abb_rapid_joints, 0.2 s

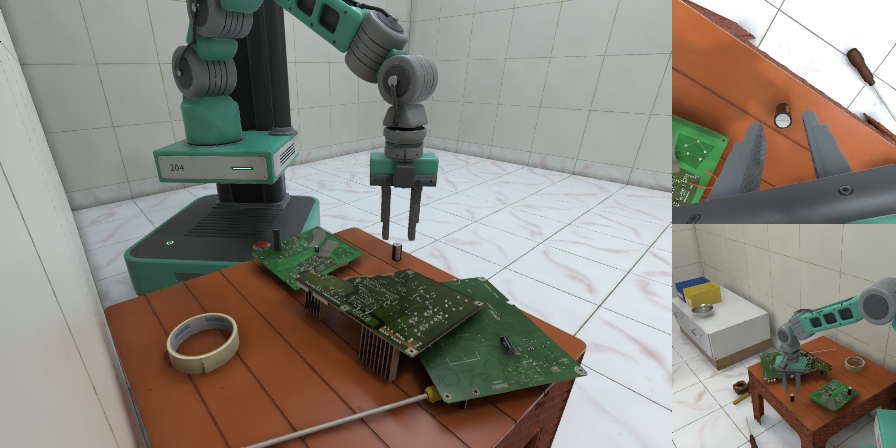R joints -57 39 16 73 0 52 57, 368 471 406, 0 0 -100, 0 100 0, 36. Torso joints 95. Camera 962 421 686, -91 -10 -41, -10 99 -2
MoveAbsJ [-56.8,38.8,16.0,73.0,0.0,52.3,56.7], vmax, fine, tool0;
g_MoveTo 35.7;
Set_torso [94.6];

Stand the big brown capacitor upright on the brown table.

MoveAbsJ [-56.8,39.0,16.0,72.9,0.0,52.1,56.7], vmax, fine, tool0;
g_MoveTo 30.7;
